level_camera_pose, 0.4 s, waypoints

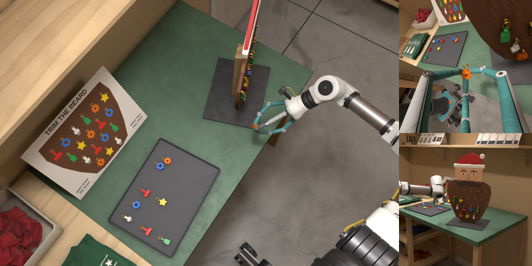R 163 1251 528, -71 68 -16, 50 66 56, 20, tips 0 -15 199, 16 9 199, -14 8 199. Base. Camera 1415, -3 93 38, 100 3 0
R541813382429568484550566556020t500500500i500500500m500500500 B500500500

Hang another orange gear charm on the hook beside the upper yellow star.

R549806425413545520544552573006t500510497i485491494m513493495
